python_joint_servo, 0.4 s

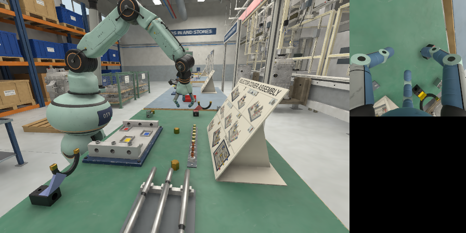R joints 2 43 91 36 51 -64, 529 99 910, -6 46 -89, 81 54 23, 59, tips 0 -38 147, 33 19 147, -33 19 147. Torso joints 305. Base. Camera 613 -852 1120, -14 95 -29, 99 14 -2
arm.servo_j([0.028, 0.752, 1.588, 0.635, 0.892, -1.124])
arm.gripper.move(0.059)
arm.move_thumb(0.000, -0.038, 0.147)
arm.move_index(0.033, 0.019, 0.147)
arm.move_middle(-0.033, 0.019, 0.147)
torso.move(0.305)
base.move(0.000, 0.000, 0.000)

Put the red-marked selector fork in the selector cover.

arm.servo_j([0.028, 0.753, 1.586, 0.634, 0.892, -1.123])
arm.gripper.move(0.060)
base.move(0.010, 0.016, 0.000)
